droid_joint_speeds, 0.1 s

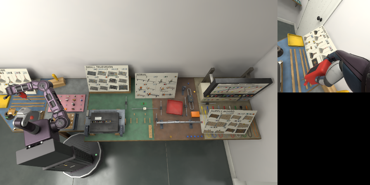R joints 111 -2 -99 82 77 -70 72, 513 172 1085, 0 -1 -100, 95 30 0, 36, tips 13 15 105, 18 63 105, 4 63 105, -10 63 102, -24 59 92. Torso joints 663. Base. Camera -475 -553 2472, 40 -17 -90, -36 -93 1

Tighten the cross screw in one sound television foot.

[0.03, -0.19, 0.05, 0.07, -0.09, -0.01, 0.12, 0.73, 0.000, 0.000, 0.000, 0.000, 0.000, 0.000, 0.000, 0.000, 0.000, 0.000, 0.000, 0.000, 0.000, 0.000, 0.000, 0.000, 0.000, 0.000, 0.00]
